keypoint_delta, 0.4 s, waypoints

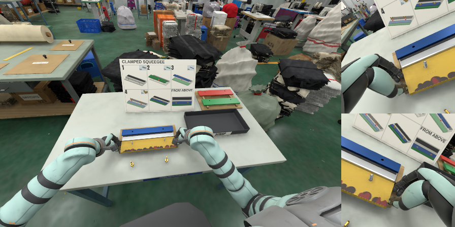R 53 526 308, -33 94 -5, 4 7 100, 13, tips 12 27 105, 17 53 106, 3 52 105. L -212 525 271, 34 94 5, 32 -7 -94, 13, tips 11 -27 104, 17 -52 106, 4 -53 105. Base. Camera 565, 3 73 68, 100 -4 0

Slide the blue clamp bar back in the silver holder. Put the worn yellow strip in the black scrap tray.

R499486501498498494499499503t502499500i501500500m500500500 L502484500502500496499501504t502502501i501501499m500500500 B500500500
